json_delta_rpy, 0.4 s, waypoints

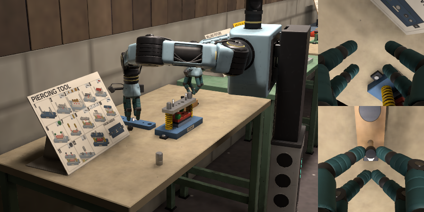R 412 -412 80, 0 0 -100, 99 -17 0, 11, tips 19 -14 131, 19 14 132, -19 7 132, -19 -6 131. L 483 160 120, 0 0 -100, 58 -82 -1, 34, tips 18 25 131, 19 -25 131, -19 -25 131, -19 25 131. Base. Camera -237 1608 665, 37 -88 -30, -92 -38 -1

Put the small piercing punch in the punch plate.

{"right": {"position": {"x": -0.3, "y": 0.6, "z": 22.0}, "rotation": {"roll": 0.2, "pitch": -0.1, "yaw": 0.3}, "grip": 0.00, "thumb": {"thumb_x": 0.0, "thumb_y": 6.9, "thumb_z": -2.6}, "index": {"index_x": 0.0, "index_y": -11.8, "index_z": -4.9}, "middle": {"middle_x": 0.0, "middle_y": -11.8, "middle_z": -5.8}, "ring": {"ring_x": 0.0, "ring_y": 13.0, "ring_z": -5.6}}, "left": {"position": {"x": -0.1, "y": 0.3, "z": -0.2}, "rotation": {"roll": 0.3, "pitch": 0.1, "yaw": 0.0}, "index": {"index_x": 0.0, "index_y": -0.1, "index_z": -0.1}, "middle": {"middle_x": 0.0, "middle_y": -0.5, "middle_z": -0.1}, "ring": {"ring_x": 0.0, "ring_y": 0.1, "ring_z": -0.1}}, "base": {"forward": 0.1, "left": 0.1, "turn_left": 0.0}}
